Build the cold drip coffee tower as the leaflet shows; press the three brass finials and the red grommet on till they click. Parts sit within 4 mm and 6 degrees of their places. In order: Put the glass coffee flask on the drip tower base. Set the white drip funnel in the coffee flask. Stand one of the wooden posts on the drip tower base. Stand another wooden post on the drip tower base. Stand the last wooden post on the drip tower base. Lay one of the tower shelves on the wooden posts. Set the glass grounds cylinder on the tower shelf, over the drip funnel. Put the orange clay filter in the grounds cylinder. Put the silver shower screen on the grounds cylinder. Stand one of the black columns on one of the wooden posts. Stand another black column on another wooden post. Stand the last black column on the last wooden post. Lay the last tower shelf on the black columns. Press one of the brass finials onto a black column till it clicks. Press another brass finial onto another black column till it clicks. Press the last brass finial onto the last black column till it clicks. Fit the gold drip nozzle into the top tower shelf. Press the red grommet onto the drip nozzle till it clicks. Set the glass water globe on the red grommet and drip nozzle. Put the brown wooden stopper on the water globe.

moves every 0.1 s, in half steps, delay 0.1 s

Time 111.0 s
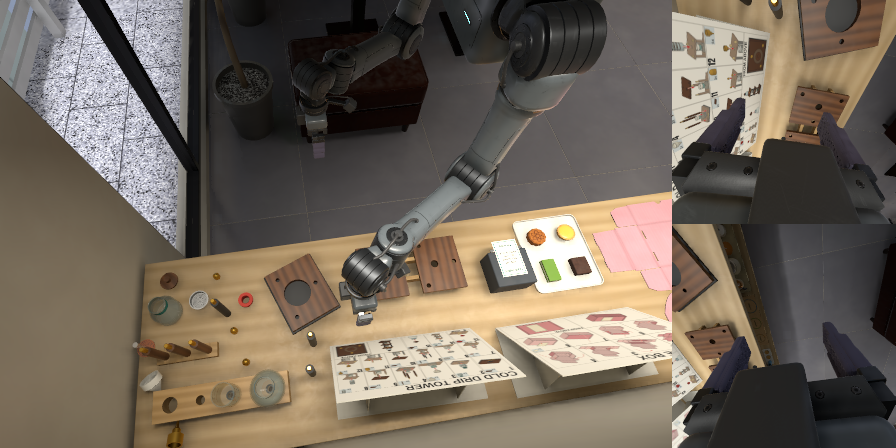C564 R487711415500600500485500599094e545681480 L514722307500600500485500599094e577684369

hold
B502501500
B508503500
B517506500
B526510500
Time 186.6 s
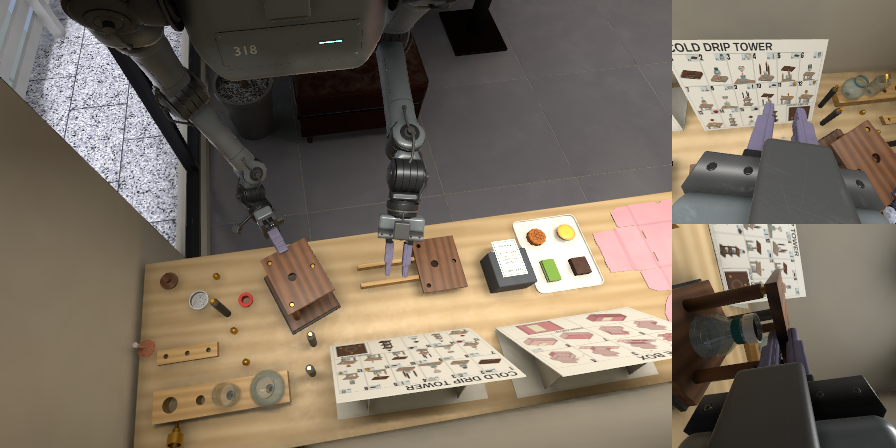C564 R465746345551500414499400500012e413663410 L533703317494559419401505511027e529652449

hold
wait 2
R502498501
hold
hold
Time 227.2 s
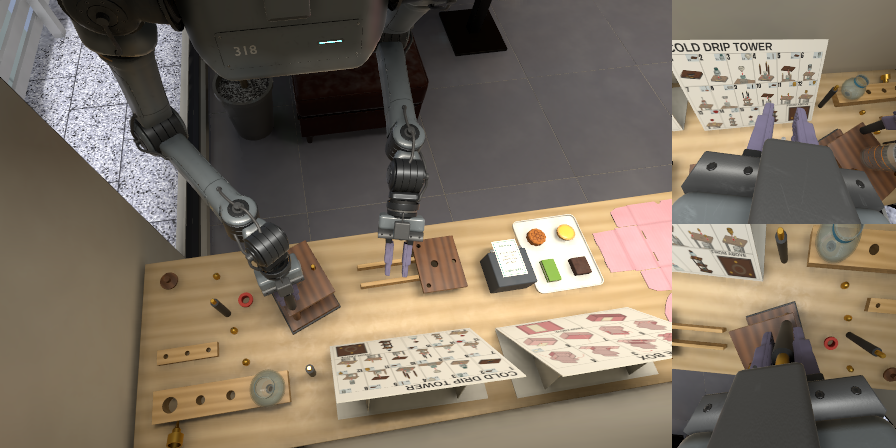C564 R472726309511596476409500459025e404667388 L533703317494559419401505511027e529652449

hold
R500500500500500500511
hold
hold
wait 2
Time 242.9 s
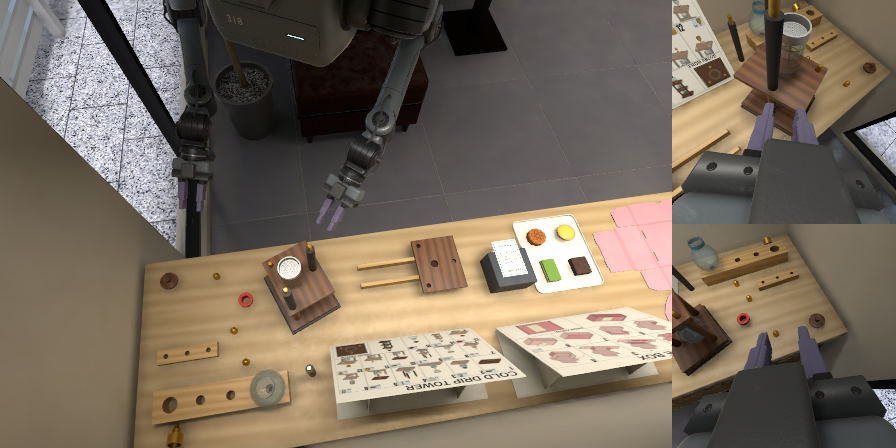C564 R402730371488559420401491508036e395677501 L493730358454559433420505559027e553662470

R500524500e499534502 L500524500e501532503
hold
hold
L500502500
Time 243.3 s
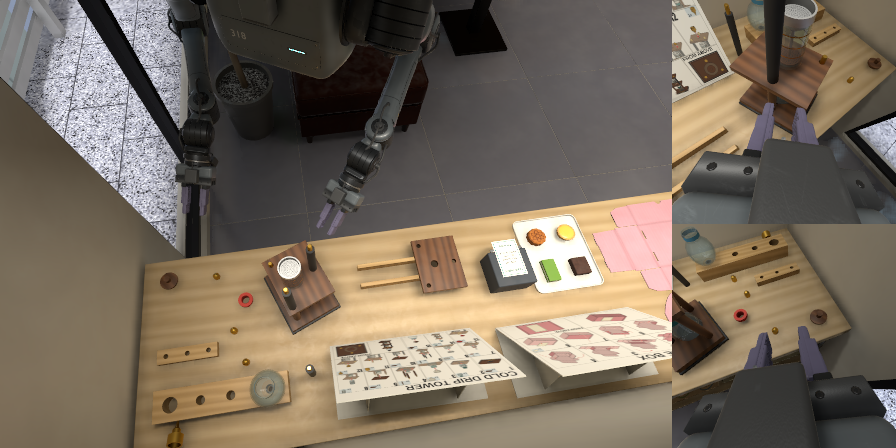C564 R402736371488559420401491508036e395684502 L493735358454559433420505559027e553669471

hold
hold
L509492469
L517486438500498500500
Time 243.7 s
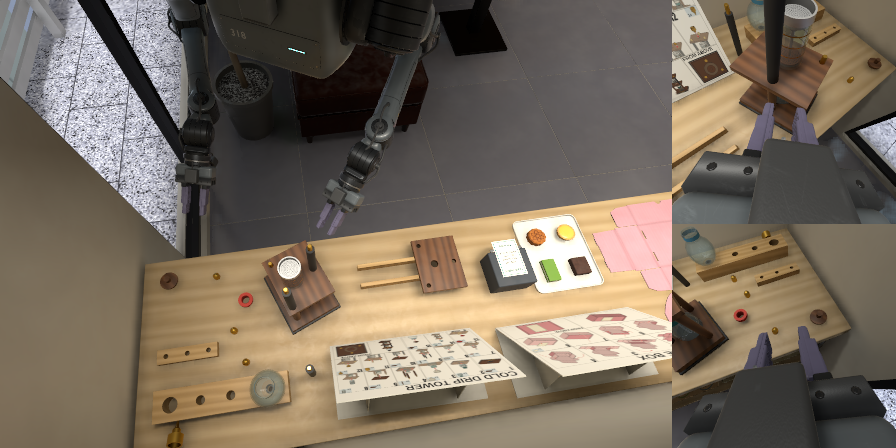C564 R402736371488559420401491508036e395684501 L493735358454559433420505559027e553669471

L525484413507494498500
L527490406514488496514
L528490402512488495500
L526492401509490497500
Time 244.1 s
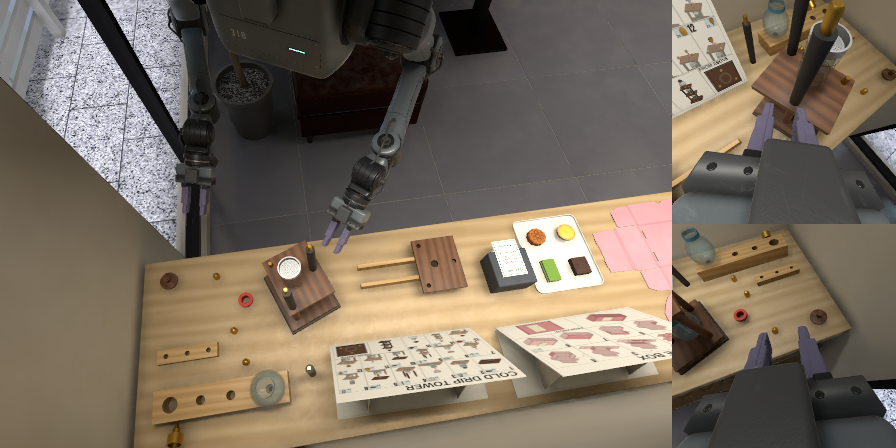C564 R402736371488559420401491508036e395684501 L497733341458563434417503556027e556679458

L521492400509490497500
L510492399511490497500
L500492399512490495500
L491492401514492496500
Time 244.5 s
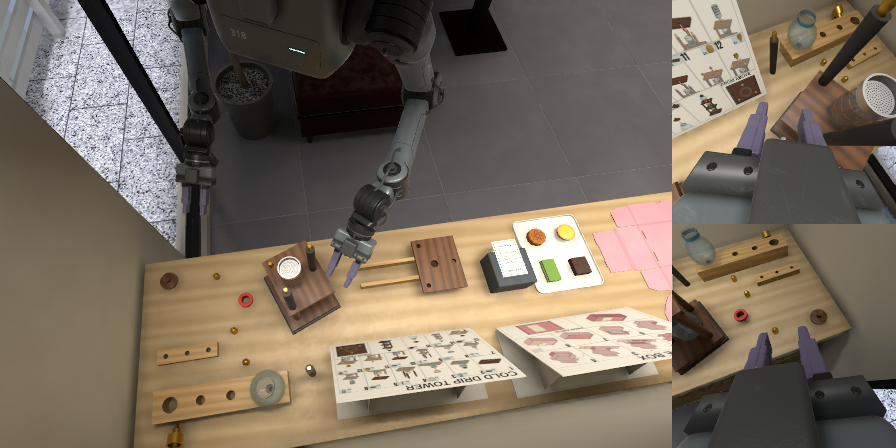C564 R402736371488559420401491508036e395684502 L501731319465569436413501549041e556691436

L479492404514492494500e454534379
L473492404515492492500
L463494409516492495500
L458496412516492495500
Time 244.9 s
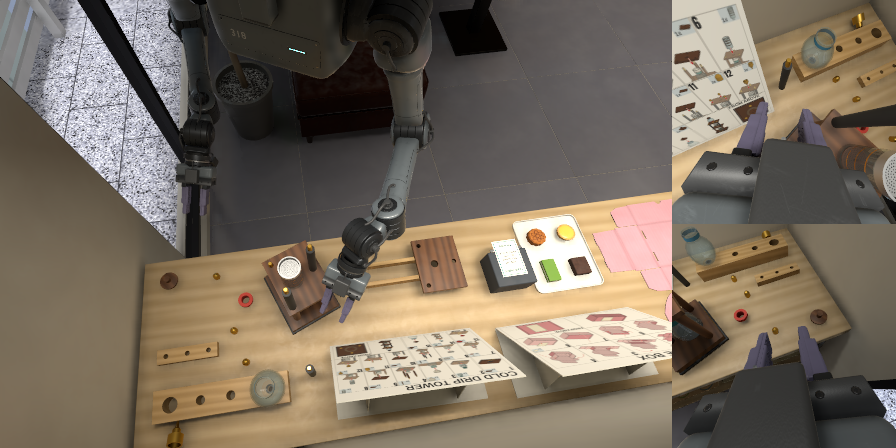C564 R402736371488559420401491508036e395684502 L497729298472577442410500544041e547698410

L455508415519490491500
L458522418519490491500
L463542430512494495500
L472558447505498497500
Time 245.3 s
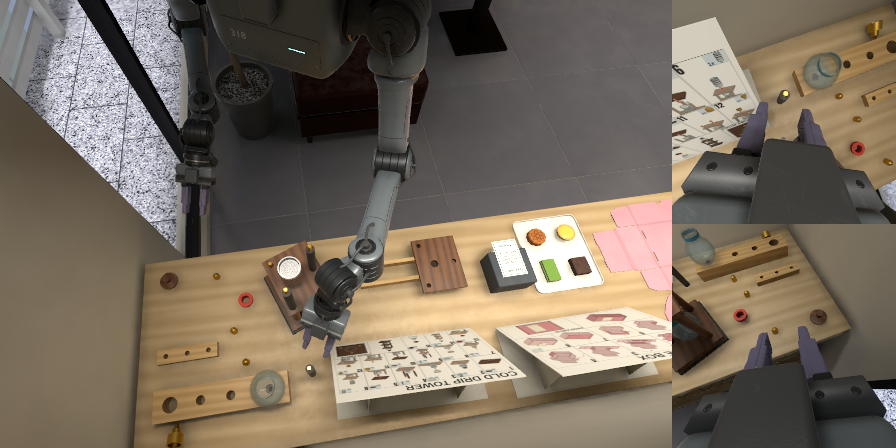C564 R402736371488559420401491508036e395684502 L488731278480585452407499537041e534697385

L486560471
L495548488
L501530498
hold
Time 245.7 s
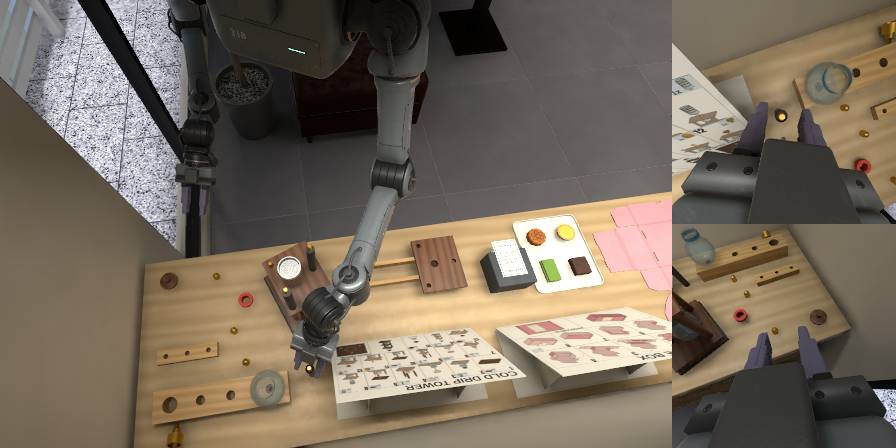C564 R402736371488559420401491508036e395684501 L484743270482587454407500536041e534693375

hold
hold
L497528501
L494556500
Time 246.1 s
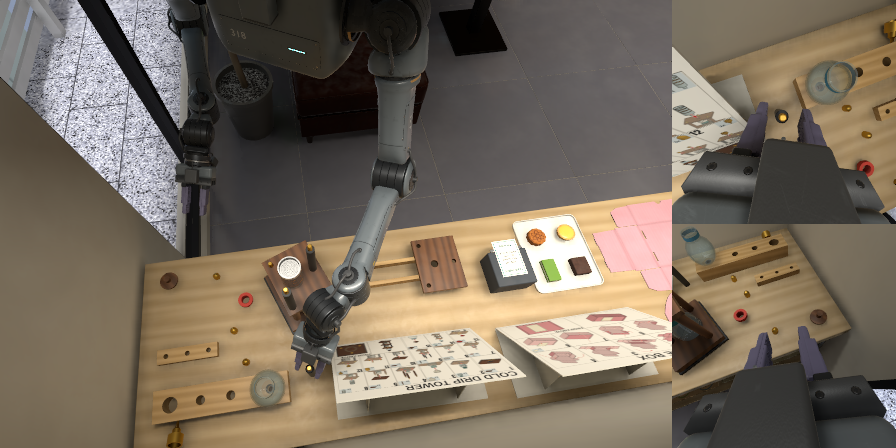C564 R402736371488559420401491508036e395684501 L484744270481587453407500536041e534693376

L496574501
L500576500
L502568501
L499556502
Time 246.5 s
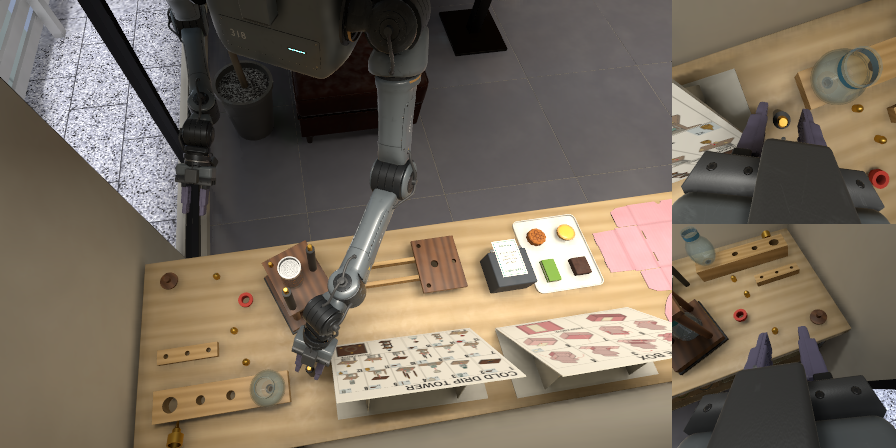C564 R402736371488559420401491508036e395684501 L483759270481587454407500536041e534693374

L499532502
hold
hold
L500498500500500500470
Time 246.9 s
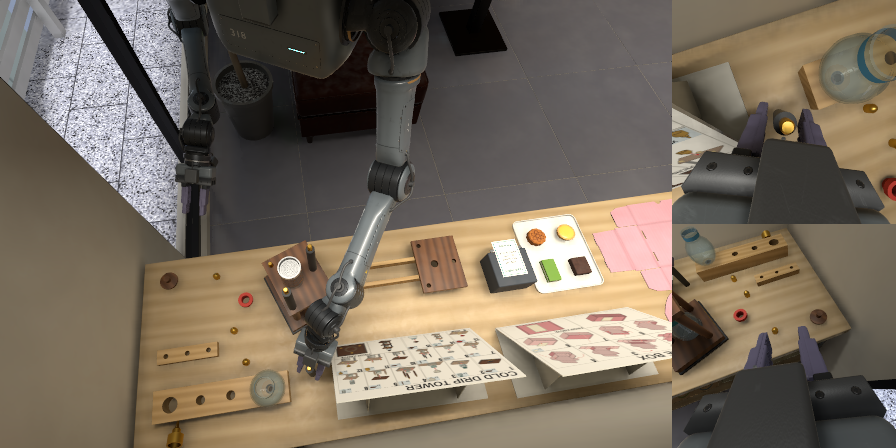C564 R402736371488559420401491508036e395684501 L483766271481586453407500536041e533692373

L500500500
hold
hold
hold
hold
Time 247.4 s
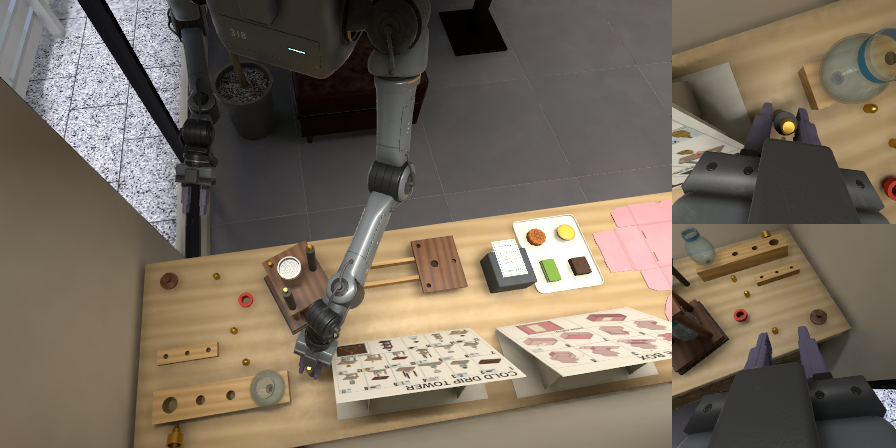C564 R402736371488559420401491508036e395684501 L483766271481586453407500536026e533692373

hold
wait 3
L500472500
L498442499
L497420503
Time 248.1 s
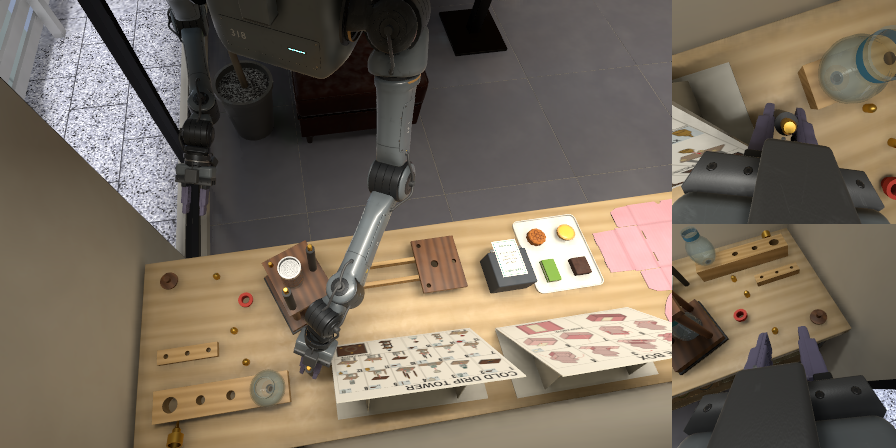C564 R402736371488559420401491508036e395684501 L483764271481586453407499536025e533692373

L491406508
L482398511
L474400517
L463404526
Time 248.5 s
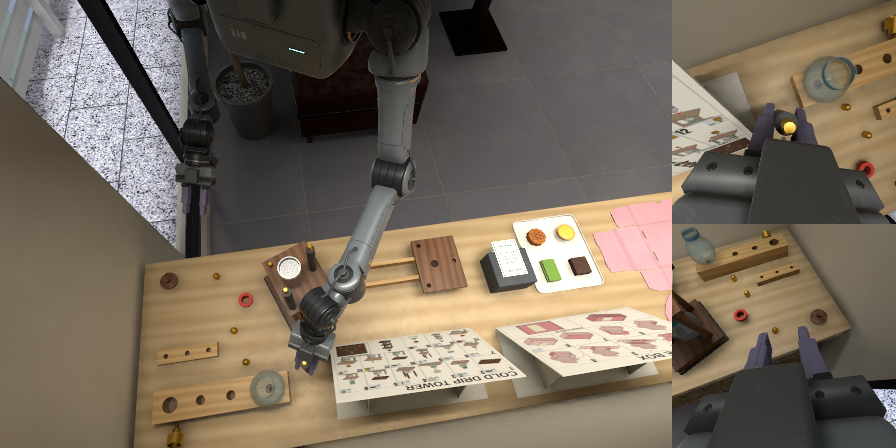C564 R402736371488559420401491508036e395684501 L481744272481586453407500536025e534694377

L454412534
L441424541
L431434548
L429442555
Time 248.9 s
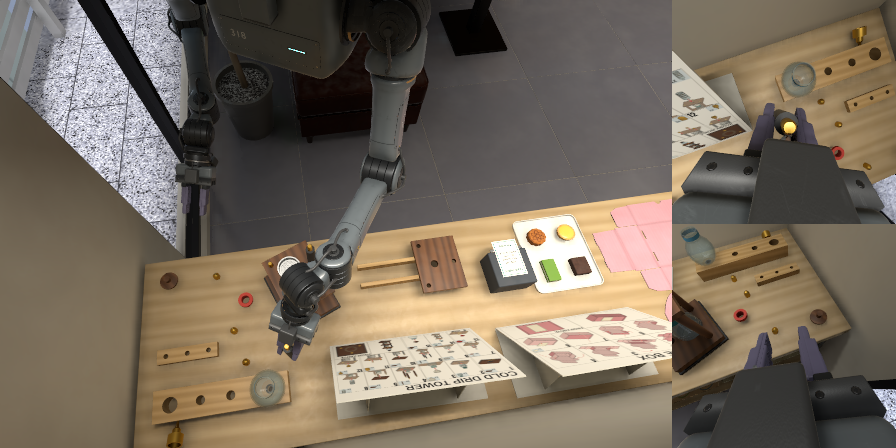C564 R402736371488559420401491508036e395684501 L472725279481586453407500536025e527695380

L430446564
L440450572
L451452579
L465454587
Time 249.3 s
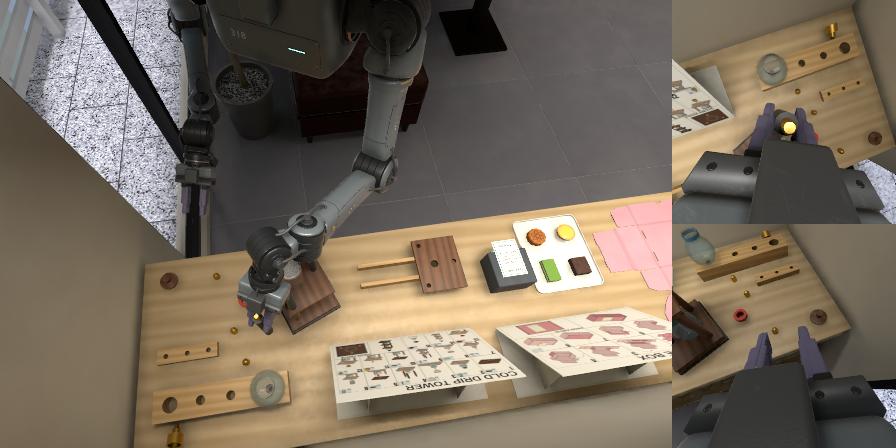C564 R402736371488559420401491508036e395684501 L457712293482586453407500536025e523696382

L479458594
L493462598e510512536
L503470599e517512541
L509492599e537508536
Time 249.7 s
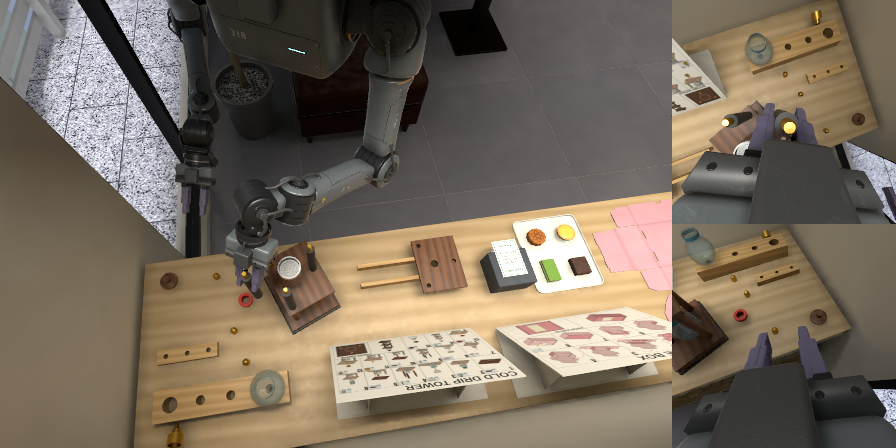C564 R402736371488559420401491508036e395684501 L452703314481586453407500536025e525698388

L510518595e558504528
L509552572e573496508
L506574548e576488486
L503574524e561484477
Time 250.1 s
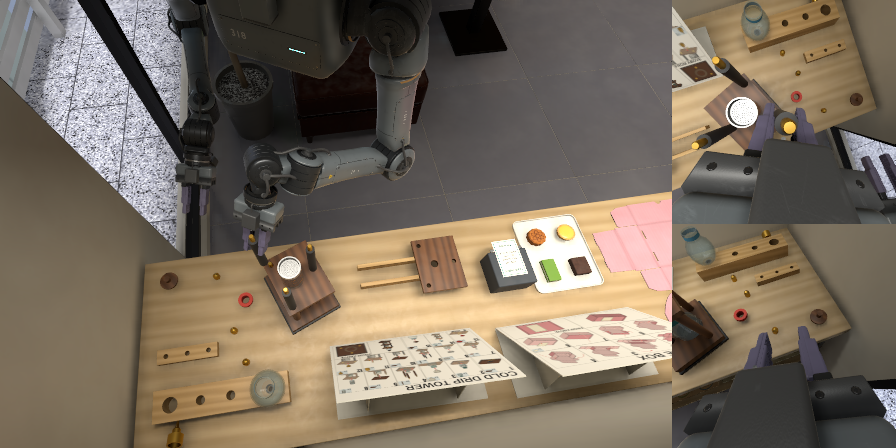C564 R402736371488559420401491508036e395684502 L454706333482586453407500536025e537698392

L501556509e538486478
L499532502e516494488
Le505500497
hold
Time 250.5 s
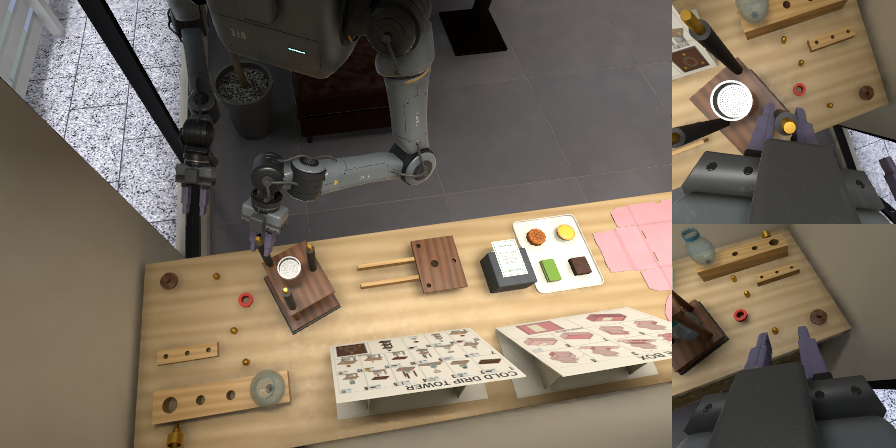C564 R402736371488559420401491508036e395684501 L455718337481586453407500536025e547696388

hold
L503506499
L504512499499500502500
L504516499
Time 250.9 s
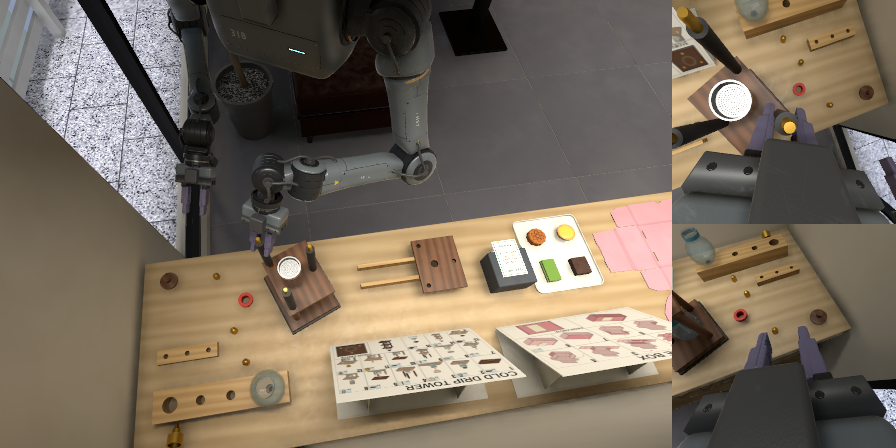C564 R402736371488559420401491508036e395684502 L455719337481587453407499536025e547696388

L502518501
L500522500
L498522499
L500514500
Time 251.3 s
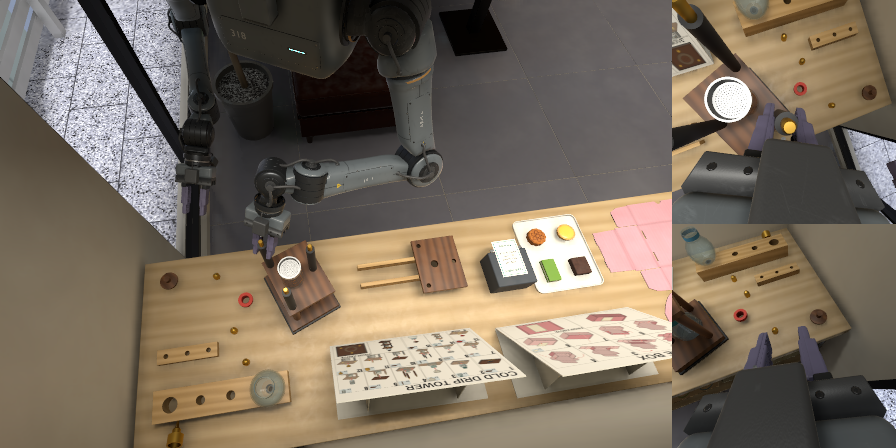C564 R402736371488559420401491508036e395684502 L455723337481586453407499536025e550694385

hold
hold
hold
L500502500500500500511
